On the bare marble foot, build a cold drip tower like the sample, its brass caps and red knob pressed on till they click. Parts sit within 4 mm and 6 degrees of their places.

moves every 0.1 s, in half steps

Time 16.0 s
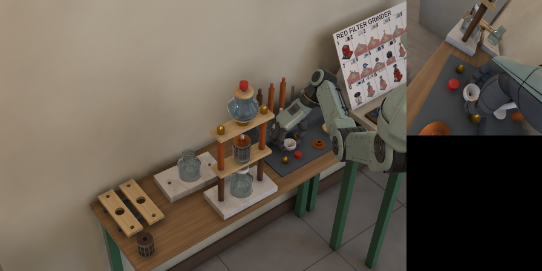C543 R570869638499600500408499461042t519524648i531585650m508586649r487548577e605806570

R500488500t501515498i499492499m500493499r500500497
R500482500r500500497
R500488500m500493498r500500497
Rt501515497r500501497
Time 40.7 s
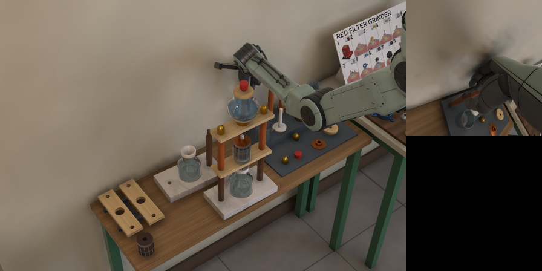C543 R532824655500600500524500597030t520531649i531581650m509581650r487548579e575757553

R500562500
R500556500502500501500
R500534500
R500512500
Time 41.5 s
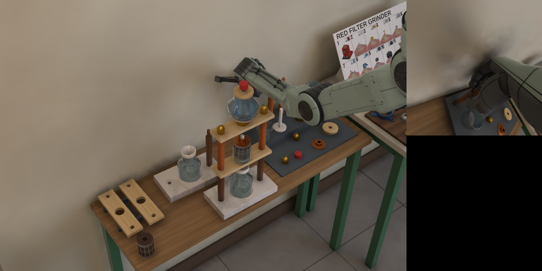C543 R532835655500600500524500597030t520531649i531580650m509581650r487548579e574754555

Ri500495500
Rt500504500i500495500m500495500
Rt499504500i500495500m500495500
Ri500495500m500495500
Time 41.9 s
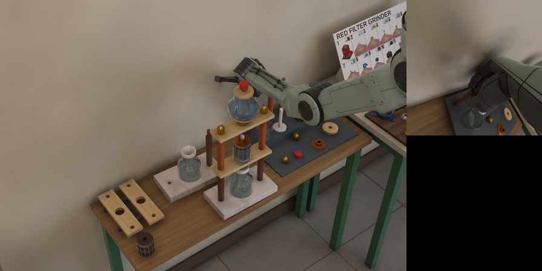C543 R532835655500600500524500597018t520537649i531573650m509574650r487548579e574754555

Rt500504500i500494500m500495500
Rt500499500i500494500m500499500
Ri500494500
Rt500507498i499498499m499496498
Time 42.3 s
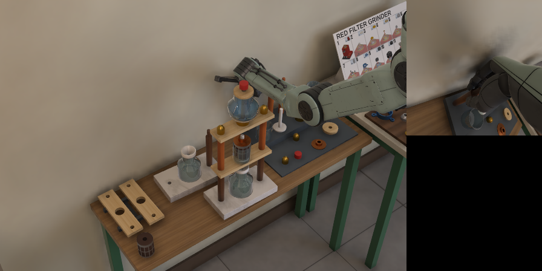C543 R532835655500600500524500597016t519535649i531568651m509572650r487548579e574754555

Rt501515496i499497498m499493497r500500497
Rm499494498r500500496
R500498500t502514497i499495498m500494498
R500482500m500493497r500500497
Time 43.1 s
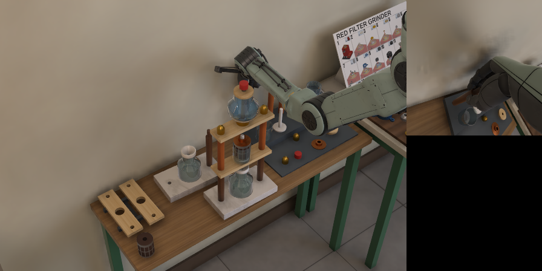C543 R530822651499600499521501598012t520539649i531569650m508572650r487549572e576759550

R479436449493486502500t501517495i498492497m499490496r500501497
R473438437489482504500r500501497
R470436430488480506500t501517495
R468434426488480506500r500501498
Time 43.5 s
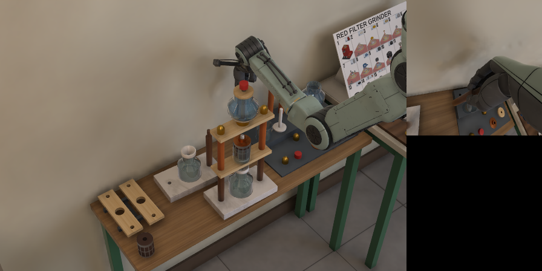C543 R524808637495600493508508599012t520539649i531569650m508571650r487550568e578764543

R465438423489478504500
R461444423491476506500
R451452420491476506500
R443464419493476502500
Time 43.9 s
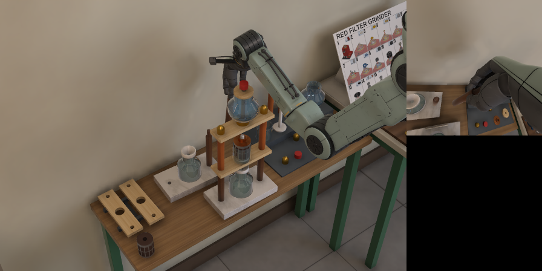C543 R515796619493599486490513599012t520539649i531569650m508571650r487551567e578767537

R435478420496476502500
R426490422499476502500
R421502425500476500500
R420514430503476500500
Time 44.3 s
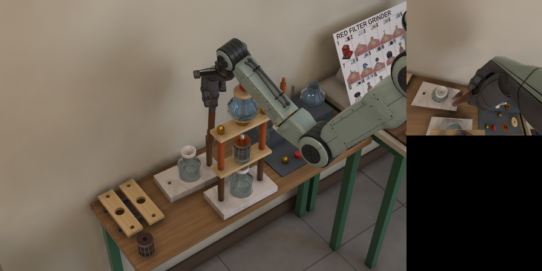C543 R499795602496599486472513595011t520539649i531567649m508572650r487551567e574768531

R418524435504476501500t499516494i499495498m500489495r500501500
R419534441504476501500
R421548455507476500500
R424564468510476500500
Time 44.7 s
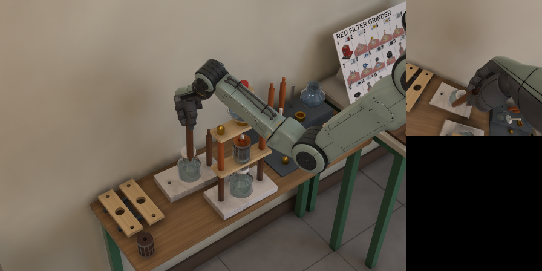C543 R481804591499600491454508589011t520539648i531566649m508572650r487552567e568768526

R431576482510478500500
R437584497512480501500
R444588505510480503500
R454582505510482503500
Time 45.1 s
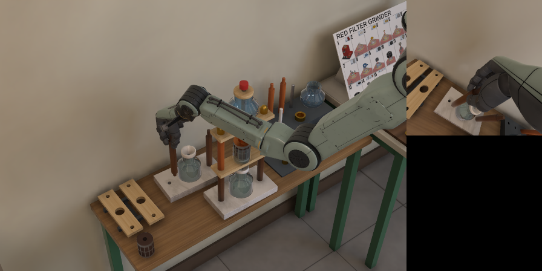C543 R467822590501600498441502581011t520539648i531566649m508572650r487552567e563765525

R472564504508490503500
R488546503503496502500
R498522503
hold
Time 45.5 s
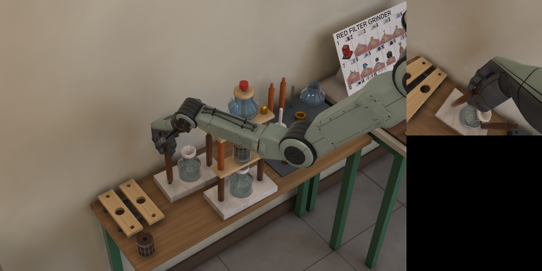C543 R464831590500600500438500579011t520539648i531566649m508572650r487552567e560763526

R502500501
hold
Rt498516495i499496499
R502500501502500501500
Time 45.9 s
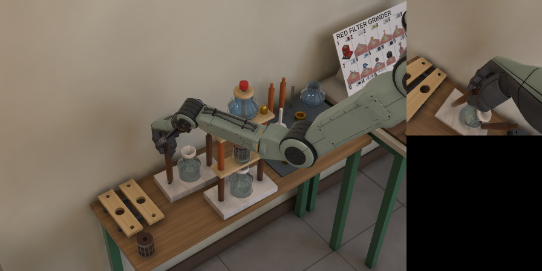C543 R464831590500600500438500579011t520539648i531567649m508572650r487552567e560763526

R502500501503500502500
R503500500504500505500
R501498498504500505500
R500498500503500502500i499497499m500488494
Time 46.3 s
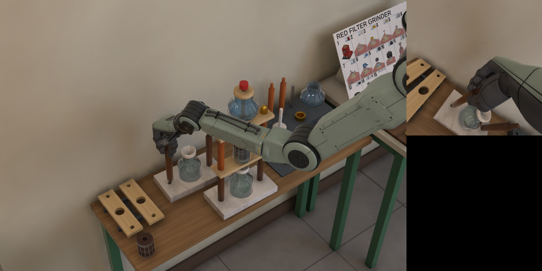C543 R465831590497600503438496579011t519539648i531566649m508572650r487552567e562765525

R500500500503500502500
hold
R500500500
hold
hold
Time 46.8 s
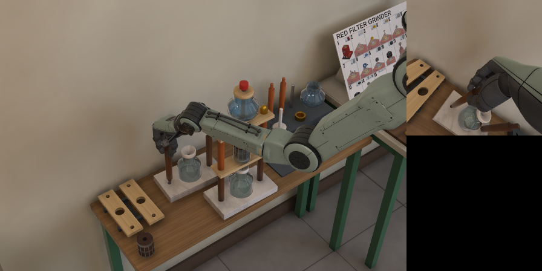C543 R465831591496600504438494578011t519539648i531566649m509572650r487552567e563765524

hold
R500502500499500502500
R501504498
R501508498
R500510500
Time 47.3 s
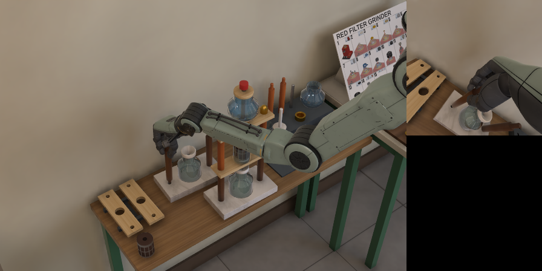C543 R465832590495600504438494579011t519539648i531566649m509572650r487552567e563765524

R500510500
R500510500
R500510500500500503500
R500510500
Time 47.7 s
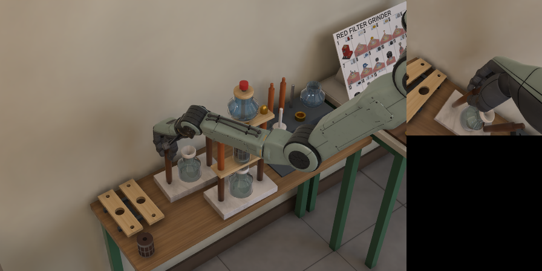C543 R464834590495600504438494578011t519539648i531566649m509572650r487552567e563765524

R503512500500500500500
R500510500
R500510500t500516496m499487494
R500508500
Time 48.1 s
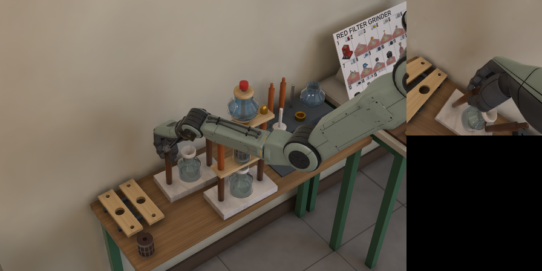C543 R464837590495600504438494578011t519539648i531566649m509572650r487552567e563765524

hold
R501500498
hold
hold
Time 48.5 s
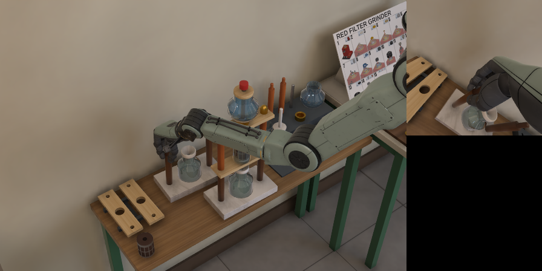C543 R464837590495600504438494578011t519539649i531567649m509572650r487552567e563765524

hold
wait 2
Rt500508498i500499500m499493497
R500498500t500500499i500499500m500499500
Rt500499500i500501500m500501500
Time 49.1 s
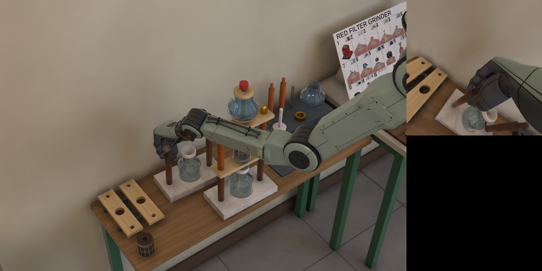C543 R464836590495600504438494578012t519539649i531567650m508573651r487552567e563765524

hold
Rt500499500i500502500m500501500
Ri500502500
Rt500496500i500506500m500505499r500500501
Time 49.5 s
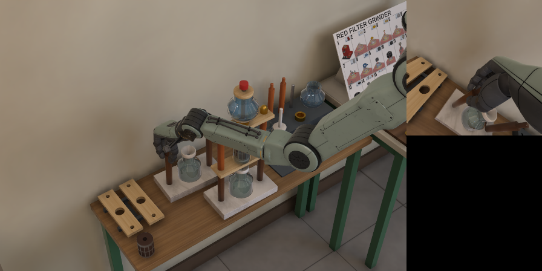C543 R464836590495600504438494578016t519536649i531569650m508575651r487552567e563765524

R502498501t501492500i500512500m500509499r500498505
R502494501t501490500i500514500m500510499r500497508
R500486500t500490500i500513500m500509500r500497508
R500462500t500490500i500512500m500509500r500499506
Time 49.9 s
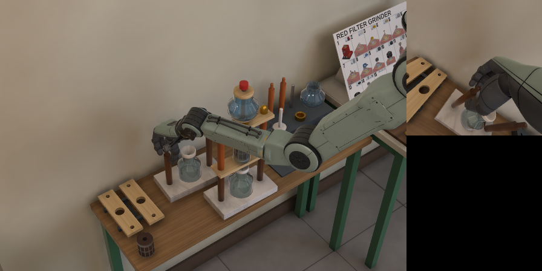C543 R465835590495600504438494578039t519527649i531583650m508585650r487549575e563766524

R500436497500498500500t500489500i500511500m500510500r500500504
R501416488501490498500t500491500i500510500m500509500r500500503
R505412474501482498500t500495500
R512434441502474497500
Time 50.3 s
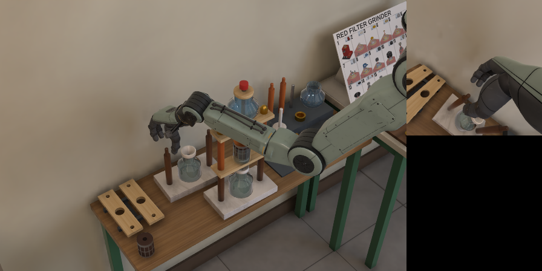C543 R465818587494600505433493574061t519516649i531596650m508596650r487548579e566768522

R517462412502470497500
R517476398502468497500
R519478396502466497500
R519480396502464497500
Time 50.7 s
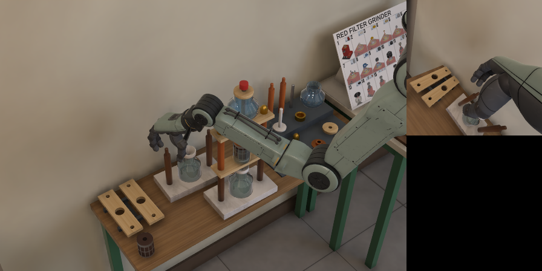C543 R469811567495600507417492555062t519515649i531597650m508597650r487548579e575774513

R519480399501462496500
R519480399501464496500
R519480396502466497500
R519480396502468497500
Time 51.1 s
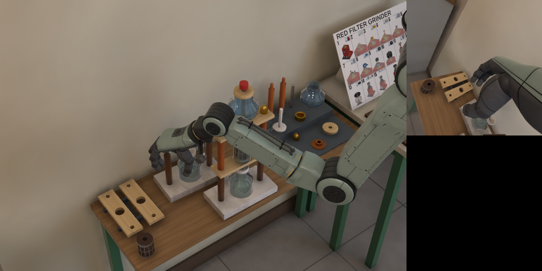C543 R473806544495600508405493531062t519515649i531597650m508597650r487548579e583778506

R518480401501470496500
R515484418500478497500
R512488438498486499500
R505494466498492499500
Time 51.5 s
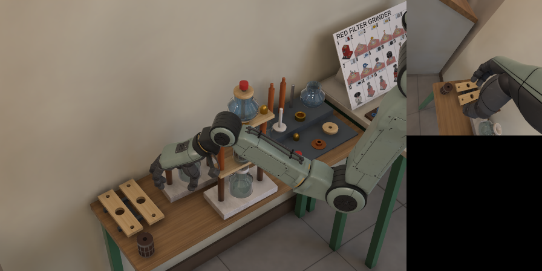C543 R477802526495599509401494515062t519515649i531597650m508597650r487548579e587780502

hold
hold
hold
hold
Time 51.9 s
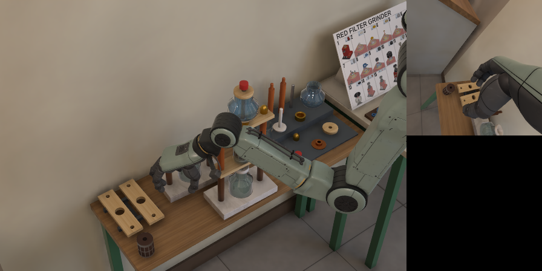C543 R477802525496600508401495513062t519515649i531597650m508597650r487548579e587779502

R500506500
R500516500e500516500
R500528500e498532499
R500536500e498540499
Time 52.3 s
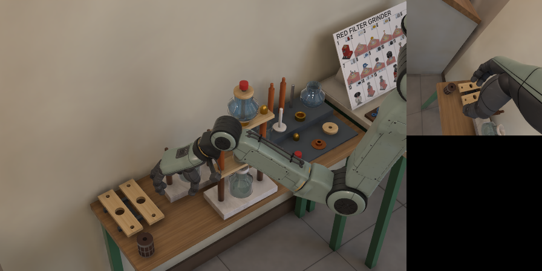C543 R477806525496600508401495513062t519515649i531597650m508597650r487548579e587783502

R500544500e501540498
R500550500e504540498
R500546500e503540500
R500540500e500540500
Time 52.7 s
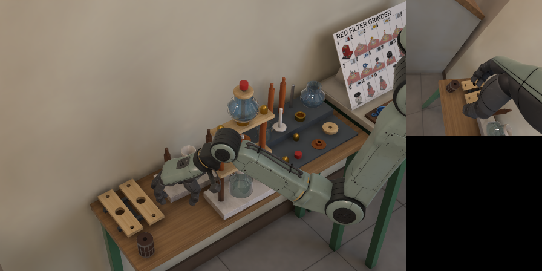C543 R477816525496600508401495513062t519515649i531597650m508597650r487548579e587792502

R500538500e500540500
R500540500e500540500
R500542500e500540500
R500538500e500540500
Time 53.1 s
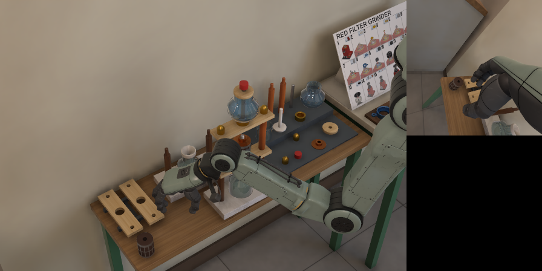C543 R477824525496600508401495513062t519515649i531597650m508597650r487548579e588801501

R500538500e500540500
R500540500e500540500
R500540500e500540500
R500538500e500540500
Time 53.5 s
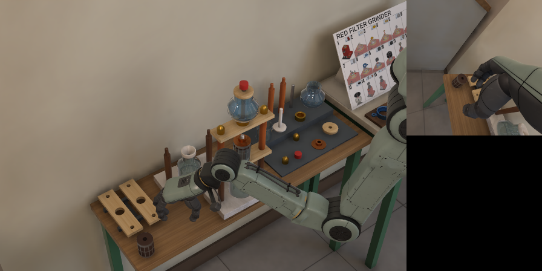C543 R477833525496600508401495513062t519515649i531597650m508597650r487548579e587810502

R500536500e500540500
R502538501e500540500
R500540500e500540500
R500540500e500540500
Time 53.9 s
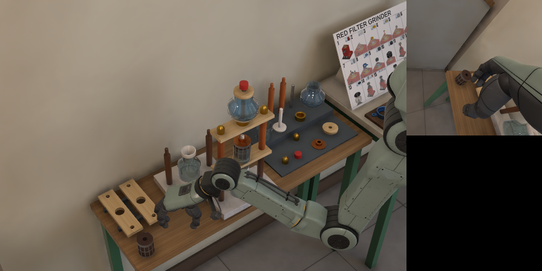C543 R477841525496600508401495513062t519515649i531597650m508597650r487548579e587819502

R500536500e500540500
R500530500e497540500
R500520500e497530500
hold
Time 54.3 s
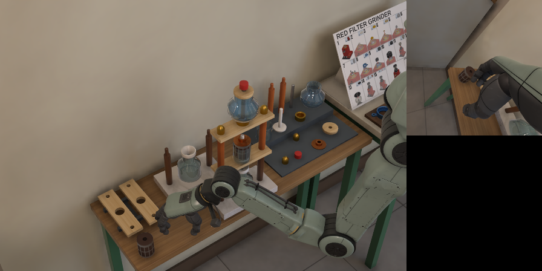C543 R477849525496600508401495513062t519515649i531597650m508597650r487548579e587827502

R500500500
hold
hold
hold
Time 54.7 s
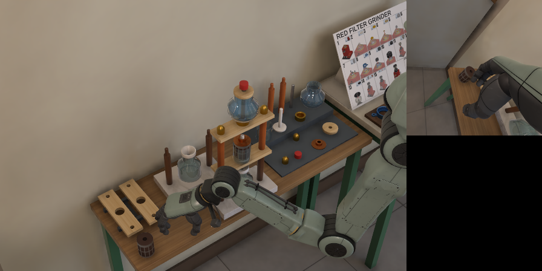C543 R477849525496600508401495513062t519515649i531597650m508597650r487548579e587827502

B507500500
B520500500
B534500500
B543500500
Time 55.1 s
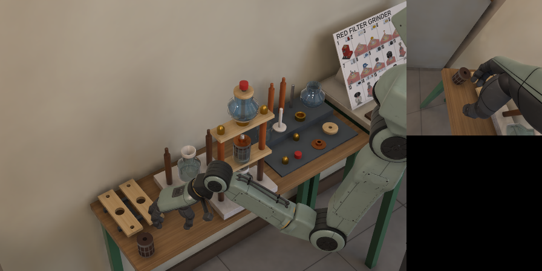C543 R470849532495600509401494513062t519515649i531597650m508597650r487548579e581827507

B546500500
B544500500
B536500500
B524500500
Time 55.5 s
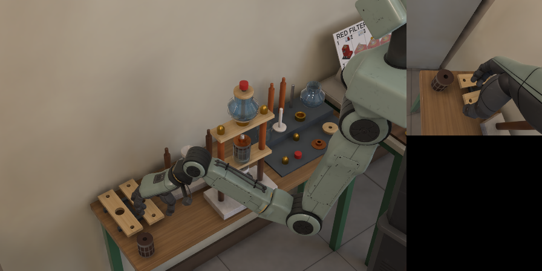C543 R456850545496600508401495513062t519515649i531597650m508597650r487548579e567827521

B510500500
hold
hold
hold
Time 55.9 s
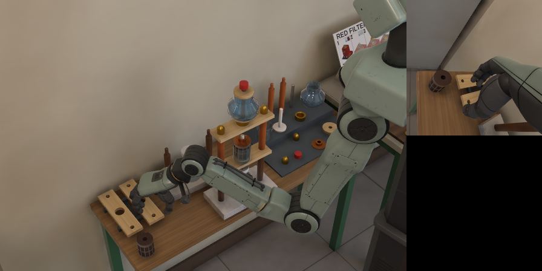C543 R456849545496600508401494513062t519515649i531597650m508597650r487548579e566827522

hold
hold
hold
hold
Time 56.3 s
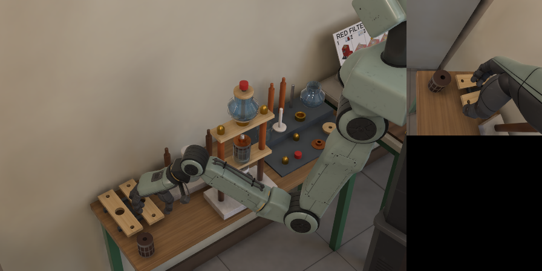C543 R456849546496600508401495513062t519515649i531597650m508597650r487548579e566827522

R477504510501488498500
R451508521502474497500
R443510525504468498500
R449512524504466498500
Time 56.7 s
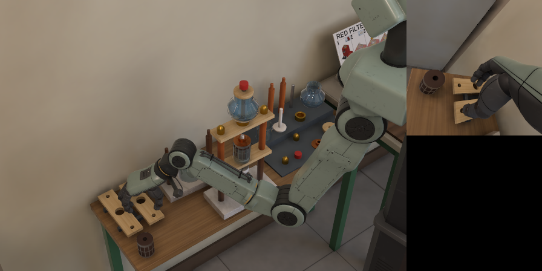C543 R446851550496599510400497494062t519515649i531597650m508597650r487548579e557824526

R453510522503464500500
R454508521503464500500
R454510521504464498500
R453512522504464498500
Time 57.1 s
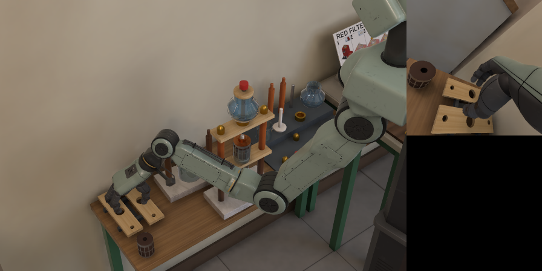C543 R436854555495599511406499466062t519515649i531597650m508597650r487548579e545818533

R452512524503464500500
R453514522503466500500
R464528518504470498500
R477538510503476500500
